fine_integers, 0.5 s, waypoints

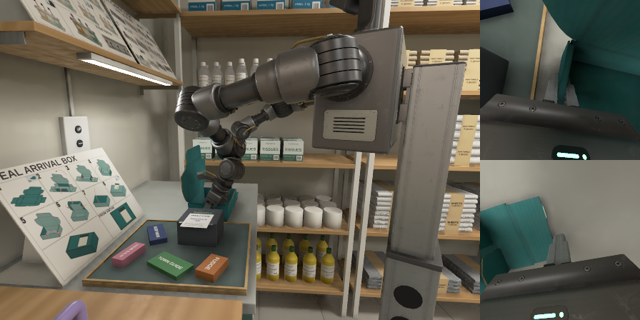R 657 -177 35, 15 7 -99, 40 -91 0, 0. L 530 164 23, 48 23 -85, 44 -90 1, 9. Base. Camera -81 819 396, 55 -81 -18, -83 -56 1
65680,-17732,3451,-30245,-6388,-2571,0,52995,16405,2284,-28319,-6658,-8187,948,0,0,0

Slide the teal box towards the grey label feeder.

65690,-17744,2728,-30108,-6980,-2690,1,52938,16781,1449,-28023,-6450,-8753,684,-20,0,-5
